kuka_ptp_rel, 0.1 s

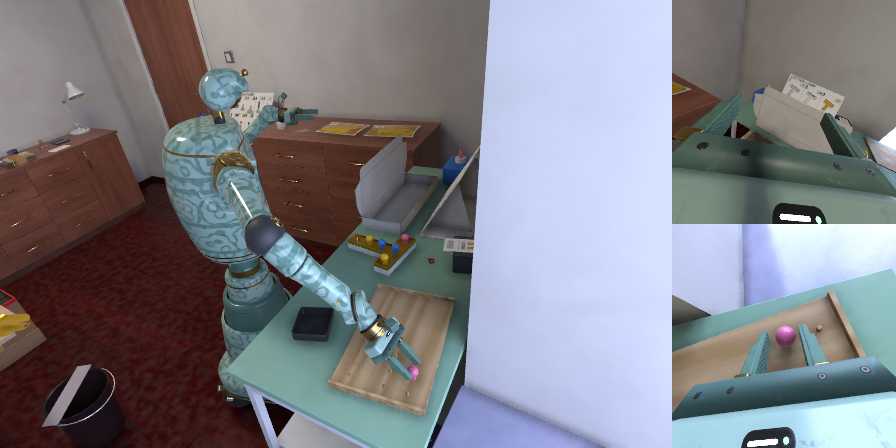R joints 68 86 -115 76 18 -26 -55, 359 -741 43, 45 -53 -72, -76 -65 0, 40. L joints -9 49 41 123 -98 52 -37, 462 409 396, 89 -44 -7, -44 -90 7, 110. Torso joints 349. Base. Camera 81 -1339 882, 20 83 -52, 95 -30 -13

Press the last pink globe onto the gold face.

R: PTP_REL {A1 -0.30, A2 -0.67, A3 -0.08, A4 -1.09, A5 -0.24, A6 0.61, A7 0.32}
L: PTP_REL {A1 0.07, A2 0.06, A3 -0.13, A4 -0.03, A5 -0.07, A6 -0.06, A7 0.08}
